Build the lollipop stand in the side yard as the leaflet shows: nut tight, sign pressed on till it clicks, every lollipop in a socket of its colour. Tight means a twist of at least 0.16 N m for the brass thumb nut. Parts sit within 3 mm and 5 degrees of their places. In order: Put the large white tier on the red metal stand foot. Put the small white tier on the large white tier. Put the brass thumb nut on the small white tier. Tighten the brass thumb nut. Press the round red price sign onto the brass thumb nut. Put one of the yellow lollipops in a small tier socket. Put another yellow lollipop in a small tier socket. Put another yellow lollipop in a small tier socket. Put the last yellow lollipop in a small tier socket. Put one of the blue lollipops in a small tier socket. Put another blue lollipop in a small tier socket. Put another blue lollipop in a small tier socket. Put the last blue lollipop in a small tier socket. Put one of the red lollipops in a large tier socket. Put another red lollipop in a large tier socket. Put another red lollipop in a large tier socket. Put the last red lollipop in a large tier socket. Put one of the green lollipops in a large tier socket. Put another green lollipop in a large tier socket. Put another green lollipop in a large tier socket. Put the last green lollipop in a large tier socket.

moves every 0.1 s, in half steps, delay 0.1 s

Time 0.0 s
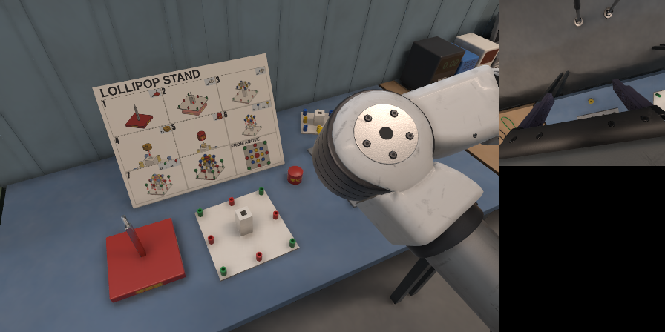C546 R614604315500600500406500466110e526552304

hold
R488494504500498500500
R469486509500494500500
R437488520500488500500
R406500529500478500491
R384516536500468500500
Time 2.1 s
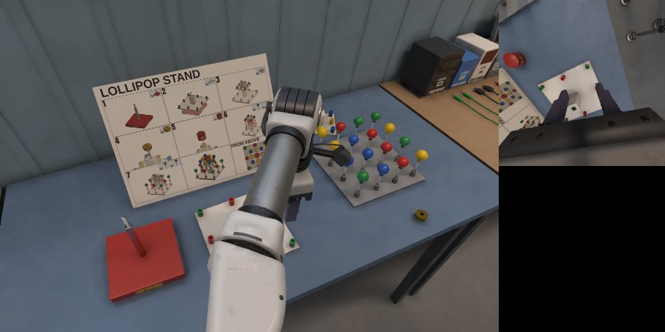C546 R515628343501600500519499402051e496574256

R400538533500474503500
R424532525501484502500
R457520515501492502500
R482510509
hold
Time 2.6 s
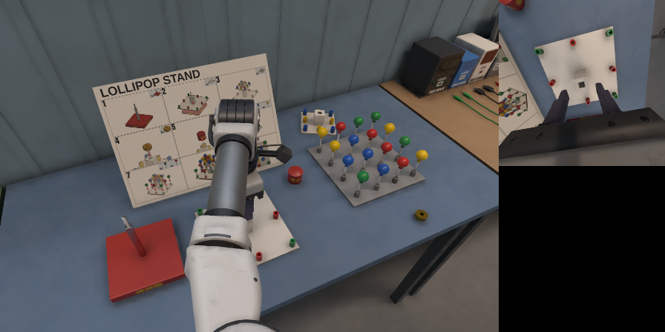C546 R492637349501600499539499408051e496579260

R501500502501500502500
hold
R500498500500500500497
R503508500
R507524500502500499495
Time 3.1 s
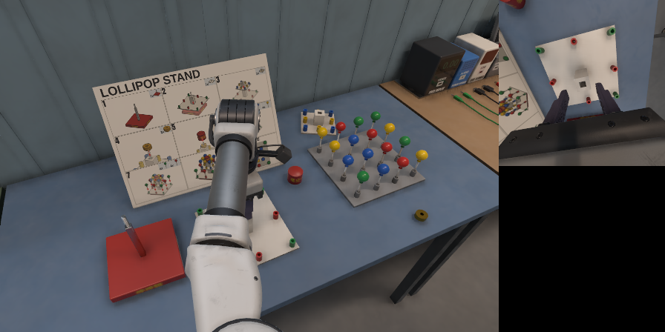C546 R492637350500600500539500408050e496578261

R509536498
R503538498
R500528500
hold
R500502500
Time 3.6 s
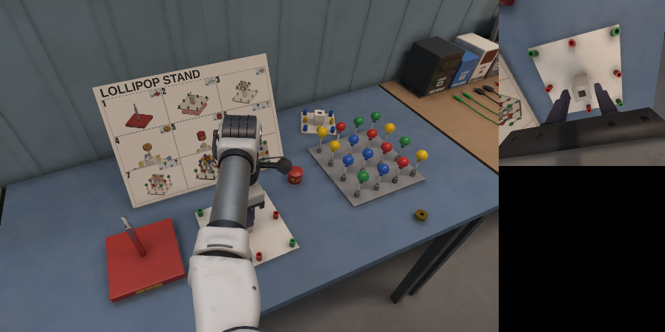C546 R493645349501600500540500408046e496582260

R500500500500500500475
R500500500
hold
hold
hold
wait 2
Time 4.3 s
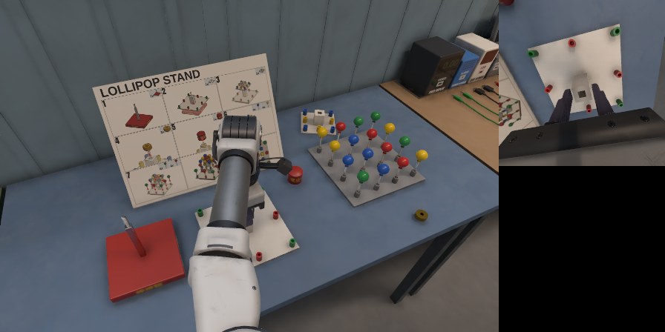C546 R493645349501600500540500408031e496582260

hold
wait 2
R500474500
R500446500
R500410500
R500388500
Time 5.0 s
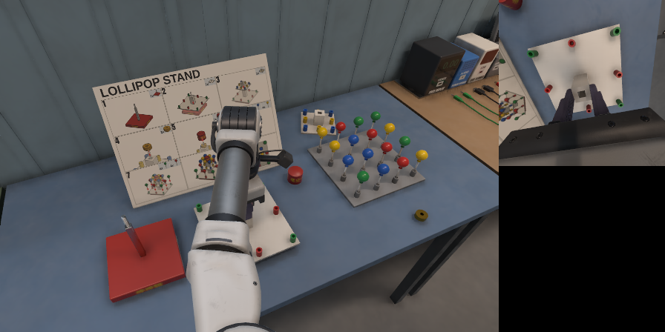C546 R493640349501600500539500408030e496580260

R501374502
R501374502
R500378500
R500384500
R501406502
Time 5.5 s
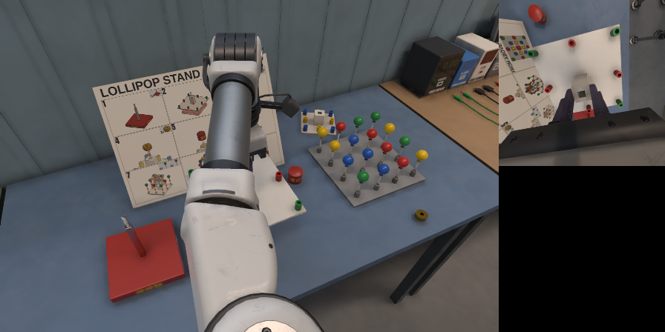C546 R493611349501600500539500408030e498565261

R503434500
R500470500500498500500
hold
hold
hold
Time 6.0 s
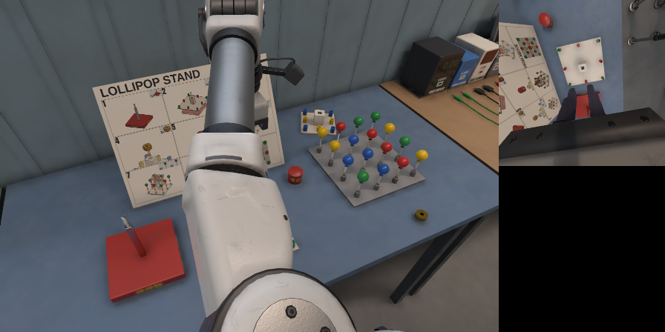C546 R493596349501600500540500408021e501558263

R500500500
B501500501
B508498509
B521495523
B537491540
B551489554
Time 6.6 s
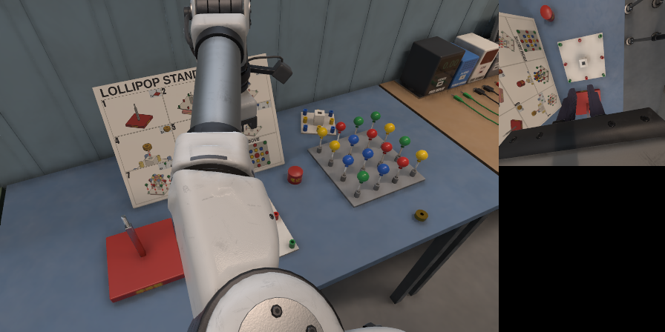C546 R487595350500600501544500410021e499558263

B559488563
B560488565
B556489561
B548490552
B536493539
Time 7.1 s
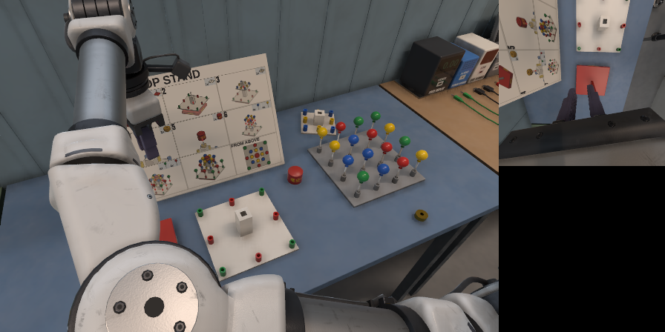C546 R452596350500600500560500420021e480558268

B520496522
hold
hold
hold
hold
